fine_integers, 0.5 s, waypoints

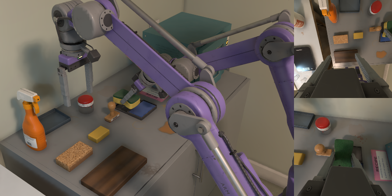R 630 -198 64, 61 0 -79, 0 -100 0, 49. L 565 115 259, 0 0 -100, 0 -100 0, 80. Camera -63 677 782, 48 -69 -54, -82 -58 2
63011,-19778,6446,29748,-57,10054,4933,56474,11550,25901,31412,-2,-11,8000

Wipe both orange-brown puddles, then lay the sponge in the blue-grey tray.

50825,-17565,6529,29820,22,9804,4800,56528,11558,25908,31419,-4,7,8000
